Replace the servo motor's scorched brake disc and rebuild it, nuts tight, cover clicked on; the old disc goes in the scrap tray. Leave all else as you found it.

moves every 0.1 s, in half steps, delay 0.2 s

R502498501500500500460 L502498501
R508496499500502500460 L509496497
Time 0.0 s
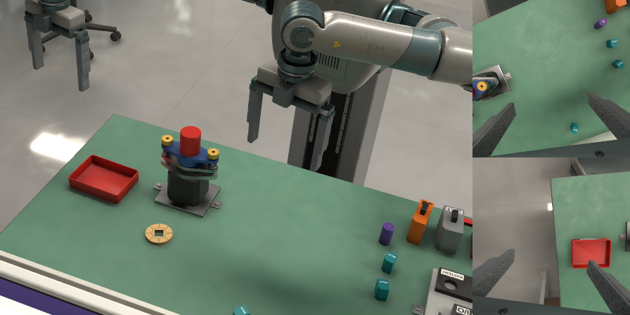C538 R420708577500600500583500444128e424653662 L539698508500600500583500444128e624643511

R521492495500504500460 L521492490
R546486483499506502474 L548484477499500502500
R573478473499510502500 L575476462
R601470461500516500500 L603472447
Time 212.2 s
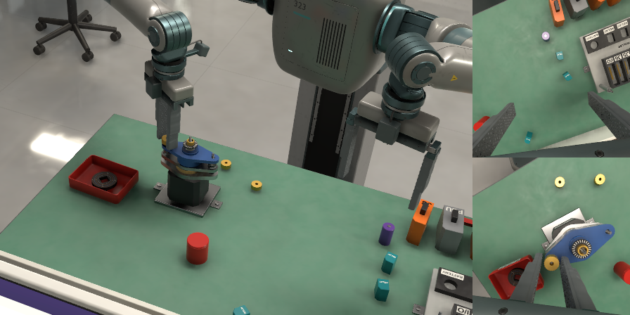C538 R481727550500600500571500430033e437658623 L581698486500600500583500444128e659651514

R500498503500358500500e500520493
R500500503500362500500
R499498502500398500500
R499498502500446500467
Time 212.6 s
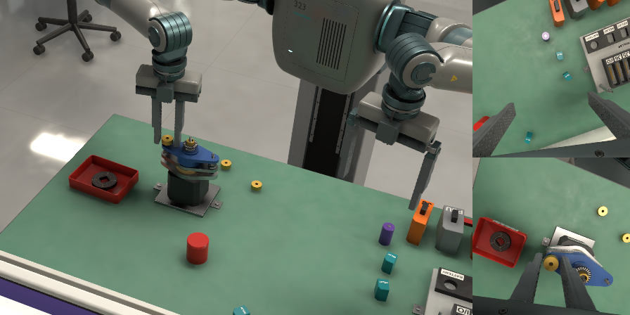C538 R481727550500600500600500507033e436661622 L581698485500600500583500444128e659652514

R499498502500518500500
R500498503500580500500
R500498503500622500500e506480499
R500498503500638500500
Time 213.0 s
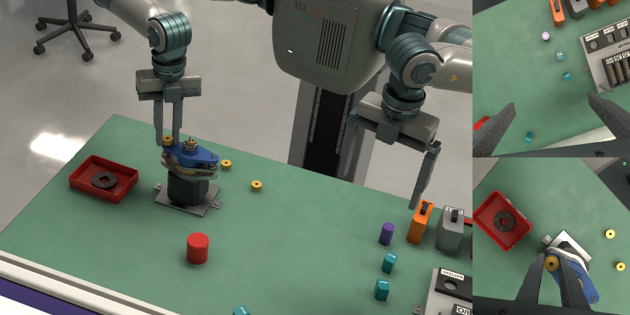C538 R481727550500600500599500512024e436662622 L581698486500600500583500444128e659652514

R500498503500640500500
R500498503500640500500
R500498503500640500500e508476499
R500498503500642500500
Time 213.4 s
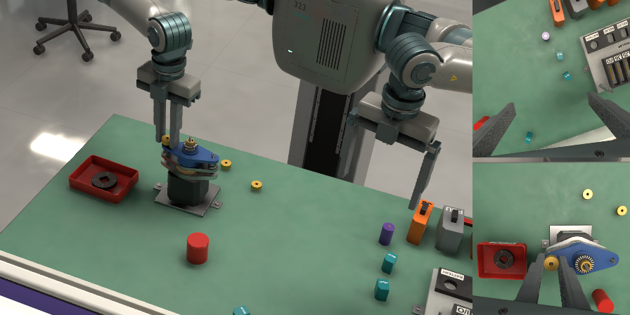C538 R481727550500600500575500434024e437658623 L581698486500600500583500444128e659652514

R500498503500642500500
R500498503500642500500
R500498503500640500500e509476497
R499498504500640500500
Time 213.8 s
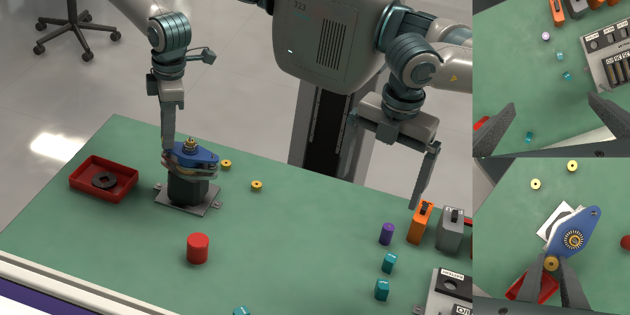C538 R481727550500600500499500400024e438654623 L581698486500600500583500444128e659652514

R499498504500640500500
R499498504500642500500e514472498
R499498504500642500500
R500498503500642500500
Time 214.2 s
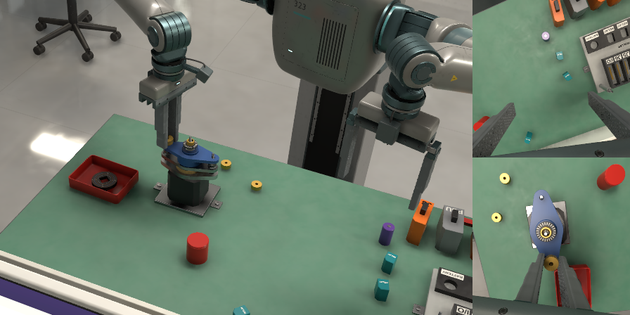C538 R481727550500600500424500435024e439649624 L581698485500600500583500444128e659652514

R500498503500640500500
R500498503500640500500e518468495
R500498503500640500500
R499498504500644500500
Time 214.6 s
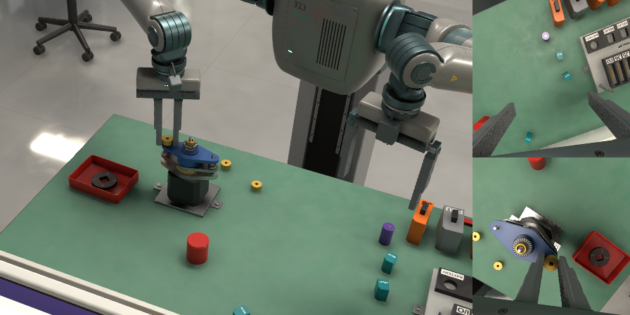C538 R481727550500600500401500515024e442644624 L581698486500600500583500444128e659652514

R499498504500644500500e522464496
R499498504500634500500
R500498503502618501500
R499498502502598501500
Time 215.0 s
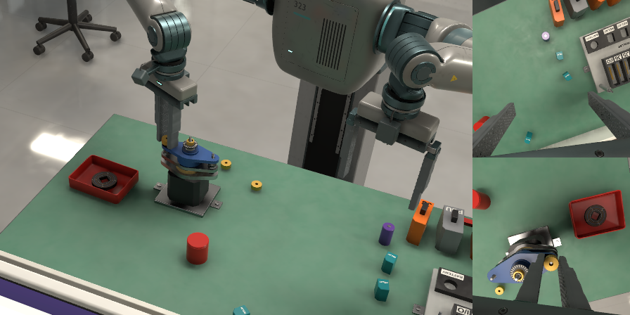C538 R482727550500600500445500583025e445637624 L581698486500600500583500444128e659652514

R499498502500578500500
R499498502500552500500
hold
hold
